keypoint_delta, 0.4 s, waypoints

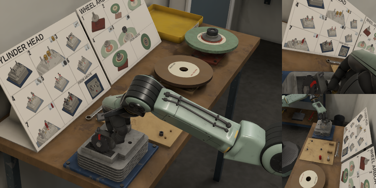R -33 806 1020, -3 100 7, -36 -7 93, 5, tips 22 39 129, 24 73 130, 8 52 89, -13 48 79. Camera 918, 3 55 84, 100 -5 0

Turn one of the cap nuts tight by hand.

R497501500503501496499500505t501500500i500500500m500500500r500500500
